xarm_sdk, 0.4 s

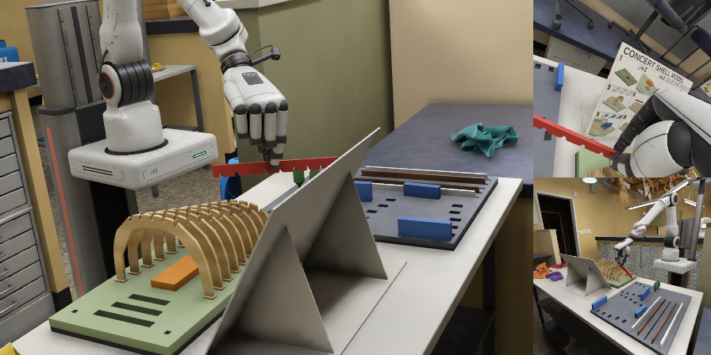R 616 -89 187, 4 -7 -100, 92 -38 6, 0, tips 21 56 177, 23 78 178, 9 64 89, -14 61 79, -31 60 72. Base. Camera 1502 -1082 575, -64 70 -31, 76 65 -10
arm.set_servo_cartesian([615.9, -89.1, 187.2, 176.6, 2.8, 67.2])
arm.set_gripper_position(0)
arm.move_thumb(21.5, 56.2, 176.7)
arm.move_index(22.9, 78.4, 178.0)
arm.move_middle(9.4, 64.2, 88.8)
arm.move_ring(-14.1, 60.6, 79.2)
arm.move_little(-31.3, 59.7, 71.8)
base.move(0.0, 0.0, 0.0)

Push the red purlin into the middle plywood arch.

arm.set_servo_cartesian([604.9, -141.7, 193.8, 176.0, 4.4, 74.3])
arm.move_thumb(22.6, 66.2, 173.7)
arm.move_index(25.1, 69.1, 174.6)
arm.move_middle(9.3, 64.1, 88.5)
arm.move_ring(-14.3, 60.9, 78.8)
arm.move_little(-30.7, 59.6, 71.8)
base.move(-0.1, -0.1, 0.0)
